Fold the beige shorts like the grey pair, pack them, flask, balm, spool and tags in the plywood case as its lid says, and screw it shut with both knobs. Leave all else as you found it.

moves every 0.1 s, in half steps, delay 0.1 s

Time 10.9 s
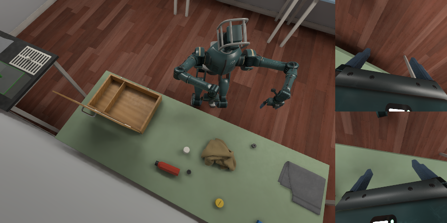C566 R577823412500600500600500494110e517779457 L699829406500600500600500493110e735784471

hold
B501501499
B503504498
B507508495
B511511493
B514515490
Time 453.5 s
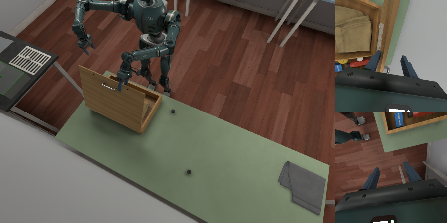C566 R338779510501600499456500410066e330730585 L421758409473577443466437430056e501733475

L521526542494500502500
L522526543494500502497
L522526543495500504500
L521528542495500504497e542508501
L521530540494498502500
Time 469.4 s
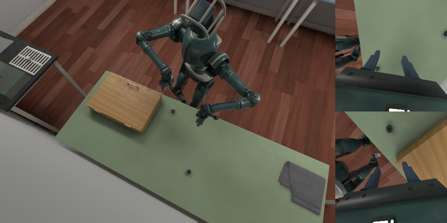C566 R493804435500600500420500439060e451732496 L555804366500600500447500415060e628748383

B501509495
B501509495
B500510495
B500510495
B500510494
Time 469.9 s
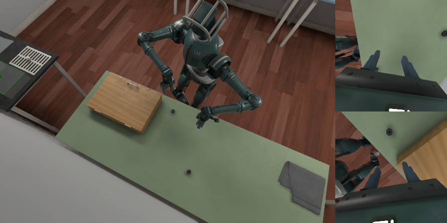C566 R495804432500600500419500441060e454732493 L556804361500600500445500416060e629748377

B501511494
B501511495
B501511495
B500510494
B500510494
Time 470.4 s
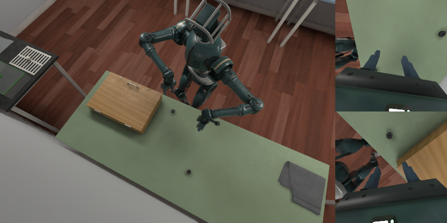C566 R497804428500600500418500443060e457732491 L556804357500600500443500418060e630748371

B500510495
B501510495
B501509495
B501509495
B500509496
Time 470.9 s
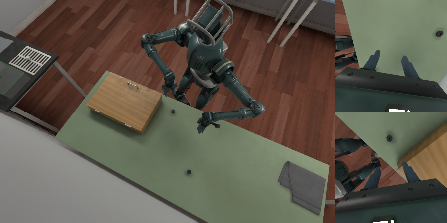C566 R498804425500600500417500444060e460732488 L556804353500600500442500419060e630748365

B500508496
B500507496
B500506497
B500505497
B500505497
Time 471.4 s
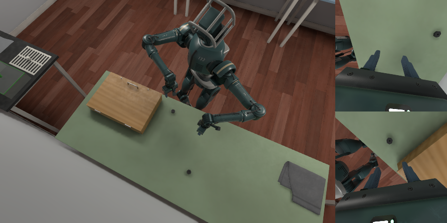C566 R500804423500600500416500445060e462732487 L556804350500600500441500419060e630748361

B501504498
B501503499
B500502499
hold
hold
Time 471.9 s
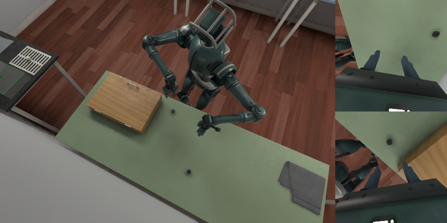C566 R500804422500600500416500446060e463732486 L556804348500600500440500420060e630748359

hold
hold
hold
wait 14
R501504497 L496504487
R503510495 L491510471
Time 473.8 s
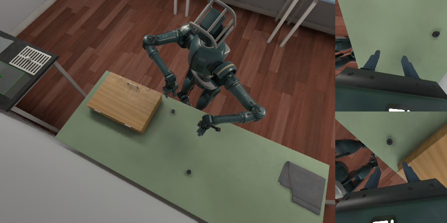C566 R500804422500600500416500446060e463732486 L556804348500600500440500420060e630748359

R504518492500502500500 L485518452
R505524490 L481524439500502500500
R507526487 L476526430
R507528487500502500500 L474528424500502500500
R507530487 L476528422500502500500
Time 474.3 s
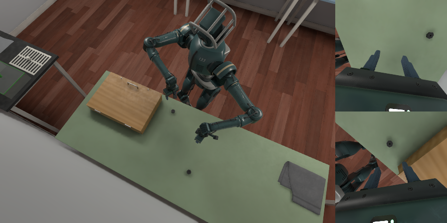C566 R502811419500600500415500447060e464736482 L550811330500600500439500421060e621749355

R507528487500502500500 L476528424
R507528489500502500500 L474530424498502501500
R507528489500502500500 L474530422
R507528487500502500500 L474528422500502500500
R507530487500502500500 L476530422
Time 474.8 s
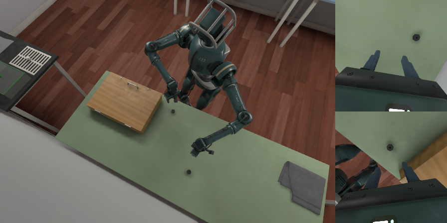C566 R503818416500600500414500449060e467741478 L544818311500600500438500421060e604751350

R507530487500502500500 L476530422499502503500e422512491
R507528487500502500500 L475528426499502503500e413512496
R505522490 L478522438500502500500
R504516492 L483520453
R504514492 L485518459
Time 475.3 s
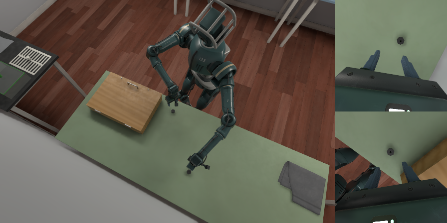C566 R505825413500600500414500450060e469745474 L538825292500600501437501423060e581756350

R503512495500502500500 L489514466
R501508497 L493510483e398526534
R501506497 L499506496e431518528
R501506497
hold
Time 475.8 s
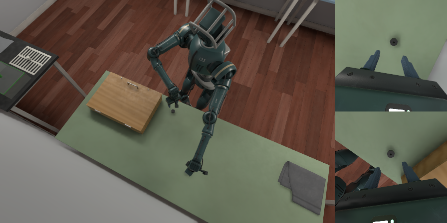C566 R506828412500600500413500451060e470747473 L536828286500600500436500423060e560761356

hold
hold
R500502500 L500500500
R500512500e500508500 L500510500e498512501
R500528500e500524500 L500528500e500528500
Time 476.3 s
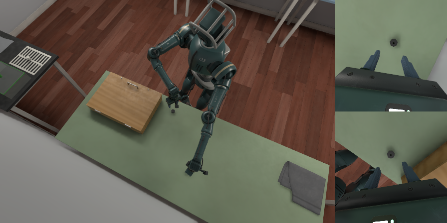C566 R506829412500600500413500451060e470748473 L536828286500600500437500423060e560762356

R500540500e500540500 L500544500e504540499
R500550500e500546500 L500552500e511544496
R500550500e500546500 L500550500e511544496
R502546499e500544500 L500546500e504544499
R500538500e500542500 L500538500e494542502
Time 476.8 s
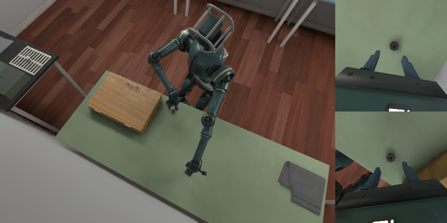C566 R506842412500600500413500451060e470760473 L536842286500600500437500423060e562774356

R500526500e499532503 L500526500e485536505
R500510500 L500510500500502500500e488518502
R500502500
L500500500
hold
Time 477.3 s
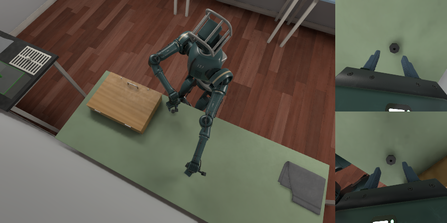C566 R506845412500600500413500451060e470764473 L536845286500600500436500423060e559779357

hold
R500500500 L500500500
hold
Re499504503 L499500498e503506497
Re499508503 Le501512497
Re499506503 L499500498e499508498
